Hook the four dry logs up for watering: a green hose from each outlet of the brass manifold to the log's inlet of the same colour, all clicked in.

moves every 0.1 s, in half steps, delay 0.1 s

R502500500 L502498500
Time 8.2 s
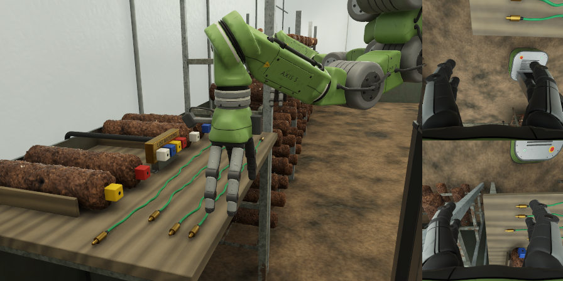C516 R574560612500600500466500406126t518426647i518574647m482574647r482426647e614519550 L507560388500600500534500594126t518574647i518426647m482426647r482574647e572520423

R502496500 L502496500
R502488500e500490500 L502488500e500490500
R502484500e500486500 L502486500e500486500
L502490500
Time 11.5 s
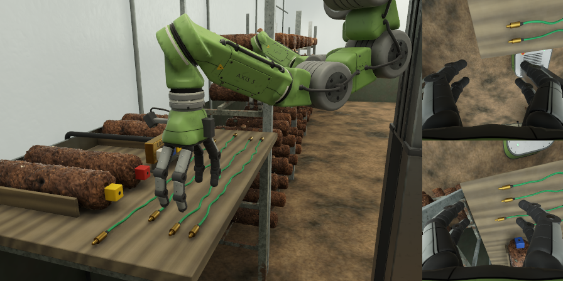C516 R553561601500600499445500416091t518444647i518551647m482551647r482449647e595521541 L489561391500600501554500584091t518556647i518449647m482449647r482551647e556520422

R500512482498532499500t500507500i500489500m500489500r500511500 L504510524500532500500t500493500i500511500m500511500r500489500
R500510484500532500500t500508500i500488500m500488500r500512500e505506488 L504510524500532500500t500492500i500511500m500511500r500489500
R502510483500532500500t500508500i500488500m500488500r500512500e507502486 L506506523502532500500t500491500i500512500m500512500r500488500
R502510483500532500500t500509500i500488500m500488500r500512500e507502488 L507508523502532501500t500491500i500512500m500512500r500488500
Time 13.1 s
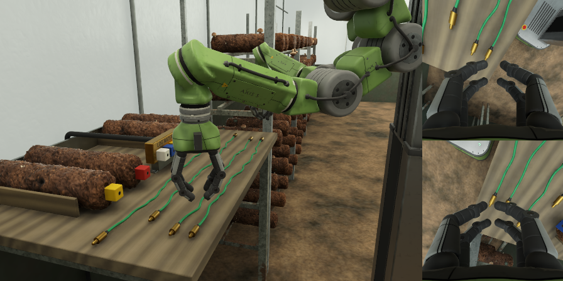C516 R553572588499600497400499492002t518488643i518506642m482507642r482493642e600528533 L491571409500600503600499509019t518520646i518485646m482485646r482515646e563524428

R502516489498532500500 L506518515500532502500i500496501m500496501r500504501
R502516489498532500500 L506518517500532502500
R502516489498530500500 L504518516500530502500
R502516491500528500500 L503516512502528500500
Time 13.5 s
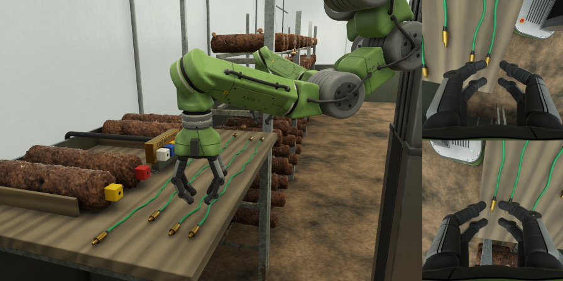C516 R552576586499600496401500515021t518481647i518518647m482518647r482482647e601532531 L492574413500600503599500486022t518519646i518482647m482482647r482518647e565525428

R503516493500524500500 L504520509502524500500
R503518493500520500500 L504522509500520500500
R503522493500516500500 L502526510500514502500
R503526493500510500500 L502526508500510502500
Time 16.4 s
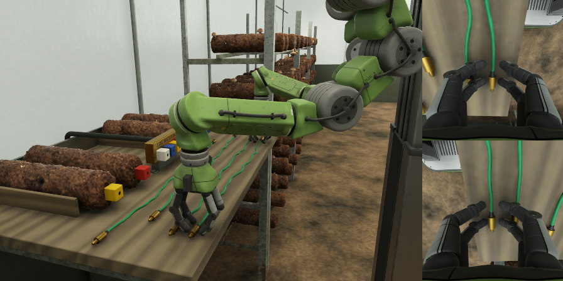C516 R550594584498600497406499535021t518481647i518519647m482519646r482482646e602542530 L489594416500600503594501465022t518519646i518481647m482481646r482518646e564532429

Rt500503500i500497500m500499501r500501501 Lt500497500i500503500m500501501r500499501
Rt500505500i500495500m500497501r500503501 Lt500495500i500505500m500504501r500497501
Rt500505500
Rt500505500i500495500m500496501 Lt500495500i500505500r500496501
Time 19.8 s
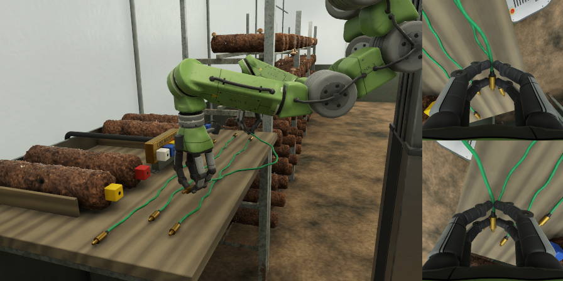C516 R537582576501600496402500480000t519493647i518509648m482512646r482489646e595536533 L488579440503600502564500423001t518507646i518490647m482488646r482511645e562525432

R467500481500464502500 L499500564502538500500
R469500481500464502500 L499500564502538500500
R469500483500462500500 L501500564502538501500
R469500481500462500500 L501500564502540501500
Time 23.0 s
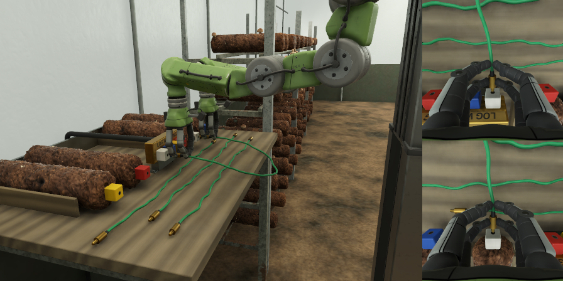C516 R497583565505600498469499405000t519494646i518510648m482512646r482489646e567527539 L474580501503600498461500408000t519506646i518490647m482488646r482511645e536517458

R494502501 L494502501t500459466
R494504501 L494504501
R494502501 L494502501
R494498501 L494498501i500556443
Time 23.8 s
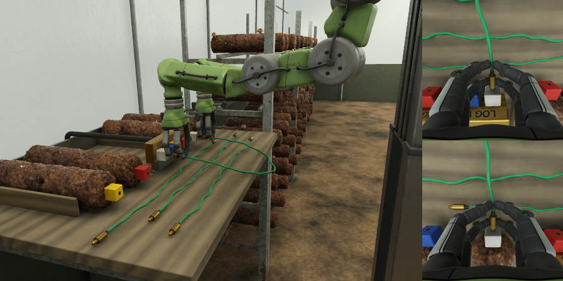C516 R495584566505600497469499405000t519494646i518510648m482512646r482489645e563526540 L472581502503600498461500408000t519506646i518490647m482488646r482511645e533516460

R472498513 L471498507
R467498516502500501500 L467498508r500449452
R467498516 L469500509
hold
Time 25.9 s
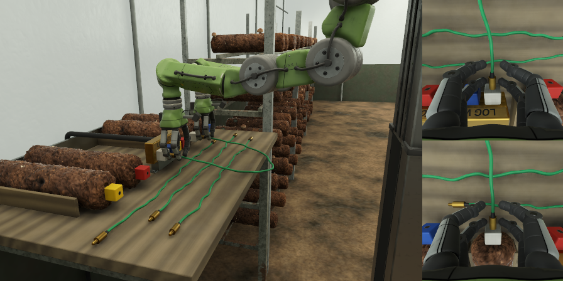C516 R494584566505600498469500405025t519480647i518520646m482520647r482480647e563526540 L471581502503600498461500408025t519521647i518480646m482480647r482520647e533516459

Rm500499500 Lm500501500
R501496498r500501500 L502496500t500499500r500499500
R505486497 L508484498
R511474495 L515472492m500501500
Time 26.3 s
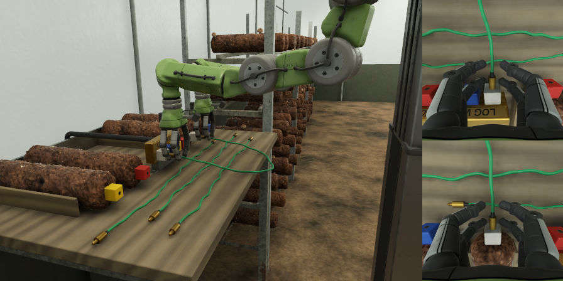C516 R493584566505600498469500405022t519481646i518519646m482520647r482480646e563526540 L471581502503600498461500408023t519520647i518481647m482480647r482520647e533516460

R517460494500504500500 L519462485502498500500
R523452494500510500500 L521460475500494500500
R527456500500520500500 L519464459500486500500
R530468505500526500500 L515476443500478500500
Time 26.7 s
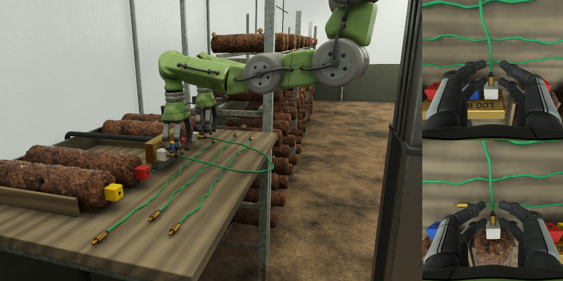C516 R497576566504600498464500407022t519481646i518519646m482519647r482481647e566524540 L474574499503600499464500407023t519519646i518481647m482481647r482519647e537515455

R533480509500532500500 L512488438500470498500
R533486511500536498500 L508496437500464498500
R534492513501538498500 L504500439500462498500
R534496514502536500500 L504502439500462500500
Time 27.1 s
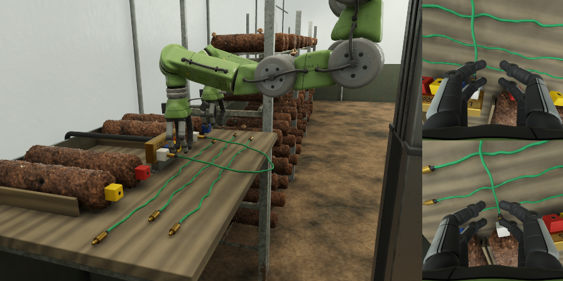C516 R502572567504600497446499416022t519481646i518519646m482519647r482481647e570525540 L476571488503600500482501402023t519519646i518481647m482481647r482519647e541517450

R536500514500536500500 L504504439498462500500
R537500516500536500500 L506504437498460500500
R537502516500538500500 L504502437500460500500
R535502516500538500500 L504502437500462500500
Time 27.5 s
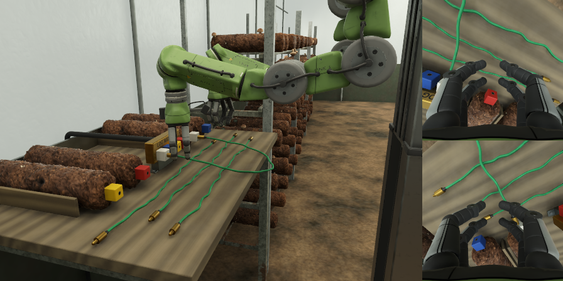C516 R509572571503600496426500433022t519481646i518519646m482519647r482481647e575527540 L477572475503600501510500401023t519519646i518481647m482481647r482519647e545520444

R535504516500536498500 L504504439500462498500
R535504516500536498500 L504504439500462498500
R535504516502536500500 L504504437500462498500
R535502516502536500500 L504504437498462500500
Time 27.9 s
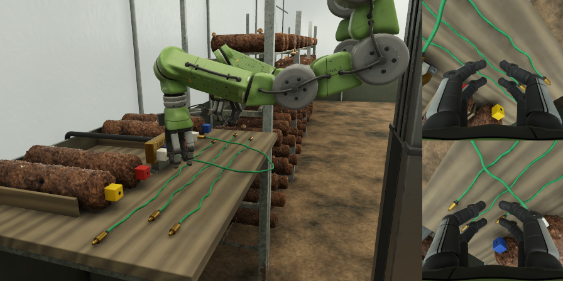C516 R516573574502600495411500455022t519481646i518519646m482519647r482481647e580529540 L477573463504600502537501407023t519519646i518481647m482481647r482519647e548522439

R535502516500536500500 L504504439498462500500
R535502516500538500500 L506504439500462500500
R535504516500538500500 L504502439500462500500
R535506516500536500500 L504502439500462500500
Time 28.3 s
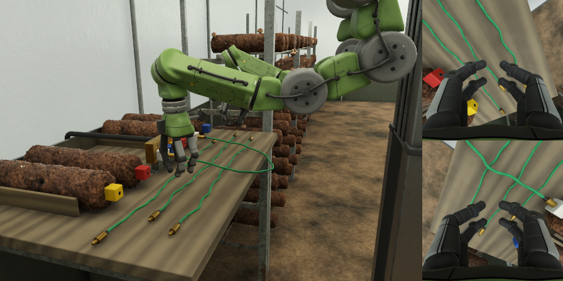C516 R523573578501600496402500480022t519481646i518519646m482519647r482481647e584532539 L478574450503600503561501421023t519519646i518481647m482481647r482519647e551524435

R533506517500536500500 L504504439500462500500
R533506517501536498500 L504504439500462500500
R534508515501536498500 L504506439498462499500
R532510513500534500500 L504508439498462499500
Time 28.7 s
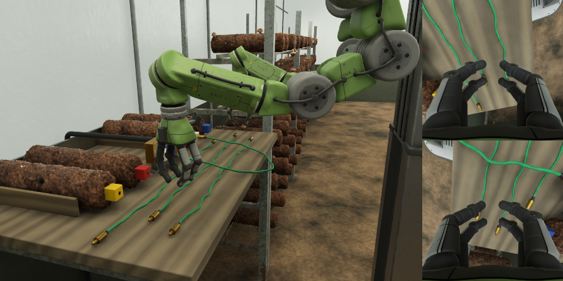C516 R531575582500600496400501510022t519481646i518519646m482519647r482481647e589535539 L478575436502600504583501444023t519519646i518481647m482481647r482519647e553526431

R530510515500530500500 L504512439500466500500
R530514515500526500500 L504516439500472500500
R530520513500520500500 L504522448498482500500
R527526510500512500500 L503528460498490500500
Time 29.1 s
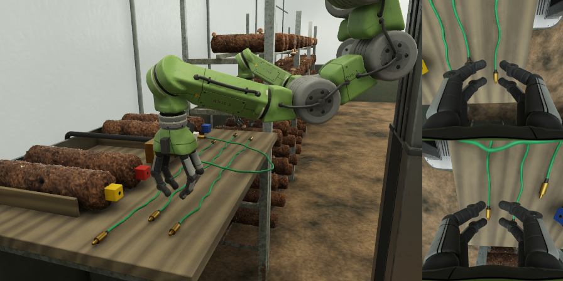C516 R536577585499600496404500528022t519481646i518519646m482519647r482481647e591537538 L479577425502600505593500462023t519519646i518481647m482481647r482519647e553528429

R518526508502506500500 L502528475
R509520504 L501522487
R504510501 L501512498
R502504500
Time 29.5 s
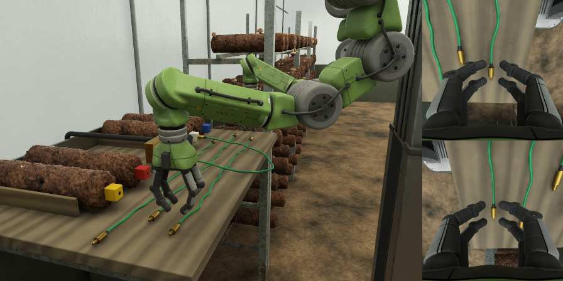C516 R540583586499600496406500534022t519481646i518519646m482519647r482481647e594540537 L479583419502600504594500466023t519519646i518481647m482481647r482519647e554530428

R502500500
hold
R502500500 L502500500
R500510500 L502510500
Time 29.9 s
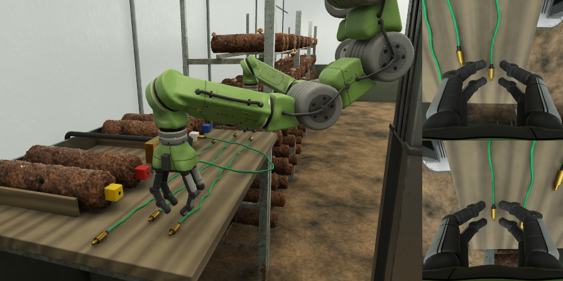C516 R540583586499600496406500534022t519481646i518519646m482519647r482481647e594540537 L479584419502600504594500466023t519519646i518481647m482481647r482519647e554531428

R499522502 L500520500
R497534503 L500532500
R497540503500502502500 L500540500
R500538500 L502540501
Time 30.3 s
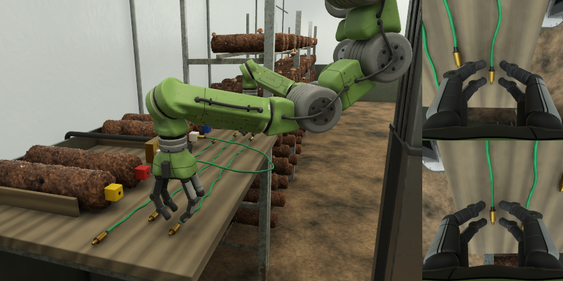C516 R539589587499600496406501534022t519481646i518519646m482519647r482481647e594542537 L479589419502600504594500466023t519519646i518481647m482481647r482519647e554532428

R502532500 L502532500
R502524500500500500500 L502522500
R502518500 L502516500
hold
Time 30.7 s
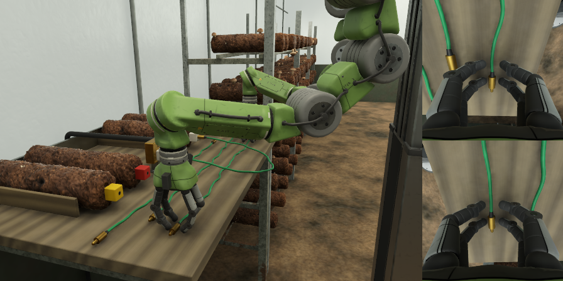C516 R539594587498600496406500535022t519481646i518519646m482519646r482481646e594544537 L479594419501600504594500466023t519519646i518481647m482482647r482520647e554535428

L502512500500500500500m500499500
hold
Rr500500501
Rt500502501i500498501m500498501r500502501 Lt500497500i500503500m500502501r500498501
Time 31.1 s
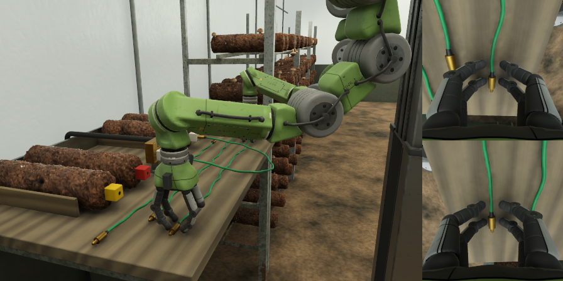C516 R539594587498600497406499535022t519481646i518519646m482519646r482481646e594544537 L479594419501600503594500466023t519519646i518481647m482481646r482519646e554535428

Rt500504500i500496500m500496500r500504500 Lt500495500i500506500m500504501r500496501
Rt500505500i500496500
Rt500506500i500495500m500495500r500504500 Lt500495500i500506500m500505500r500495500
R501510498t500505500i500495500r500504500 Lt500495500i500506500m500506500r500495500
Rt500505500i500495500r500504501 Lt500495500i500506500r500495500
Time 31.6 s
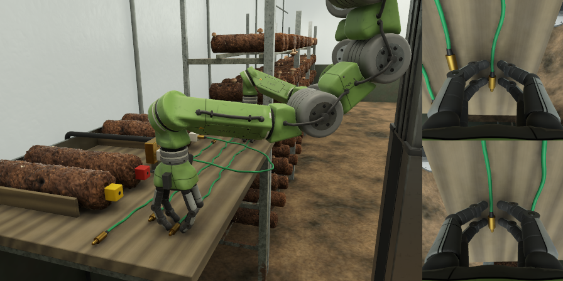C516 R539594587498600497406499535013t519486647i518515647m482518646r482483646e594544537 L478594419500600503594501466012t519514646i518486647m482484647r482518647e554535428

Rt500505500i500495500m500496501 Lt500495500i500506500m500505500r500495500
Rt500505500i500495500m500496500r500504500 Lt500495500i500506499m500505500r500495500
Rt500505500i500495500m500495500r500505500 Lt500495500i500507499m500505500r500498500
Rt500506500i500494500m500494500r500505500 Lt500494500i500507499m500501500r500500499
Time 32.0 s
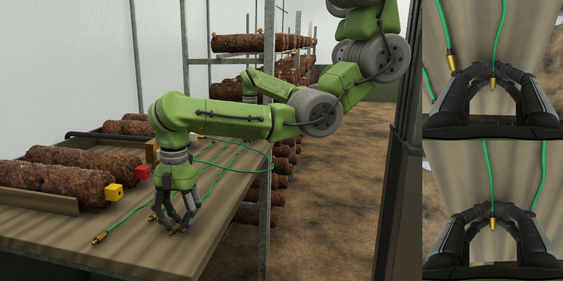C516 R539594587498600497406499535003t519491647i518510647m482516647r482485647e594544537 L478594419500600503594501466003t519510647i518491648m482487647r482516647e554535428

Rt500507499i500493499m500495500r500499500 Lt500495498i500507497m500505498r500495498
Rt500508499i500492499m500500499r500499500 Lt500488495i500517492m500515494r500485495
Rt500508497i500490496m500492498r500507498 Lt500482491i500526486m500524489r500476490
Rt500514493i500481491m500484493r500517494 Lt500480489i500529484m500526487r500474488
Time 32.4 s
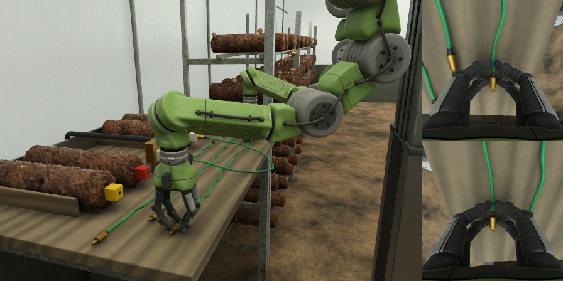C516 R539594587498600497406499535002t519492649i518510649m482514647r482485647e594544537 L478594419500600504594501466002t519509648i518491648m482488647r482515646e554535428

Rt500520488i500472484m500475488r500526488
Rt500522488i500470483m500474487r500527487
Rr500526487
hold
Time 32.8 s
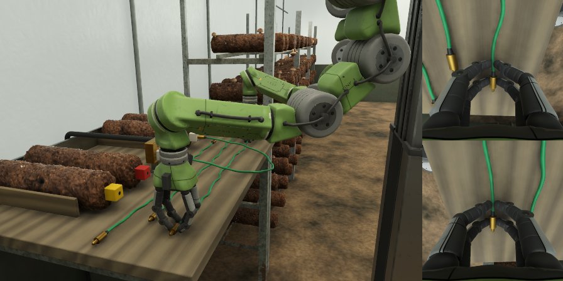C516 R539594587498600496406499535001t519493648i518510648m482512646r482488646e594544537 L478594419500600504594501466002t519508647i518491648m482489646r482514646e554535428

hold
R503498497t500531480i500457470m500461475r500539475 L504500501t500470481i500542470m500538474r500461475
R503480495t499542466i500445447m500448454r500552454 L504486501t500459467i500554447m500551453r500448455
R501452498500496500500t499544462i500444442m500446449r500553449 L503468503500502500500t500457464i500555443m500553449r500446451
R501430496500492500500i500444441 L503454505500506500500i500555443
R499424486500482500500 L503458514500514500500i500555442
